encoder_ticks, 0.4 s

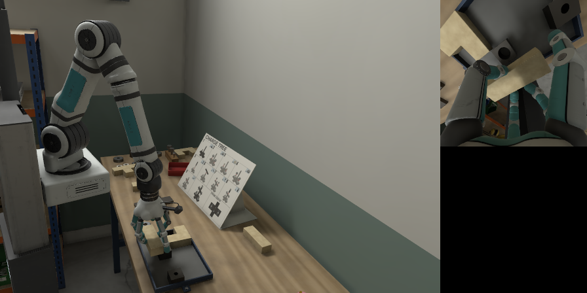R joints 54 19 144 3 16 135, 244 -251 96, 2 -1 -100, -98 20 -2, 42, tips 0 -29 146, 89 -29 145, 17 24 145, -16 24 146, -97 -31 142. Torso joints 754. Base. Camera -177 -1129 797, 58 73 -35, 80 -60 7
2667,2260,3689,2078,2232,3579,42,0,-29,146,89,-29,145,17,24,145,-16,24,146,-97,-31,142,754,0,0,2048

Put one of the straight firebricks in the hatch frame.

2679,2291,3685,2067,2203,3584,27,0,-7,135,89,-29,145,11,8,138,-8,7,137,-100,-32,140,754,0,0,2048
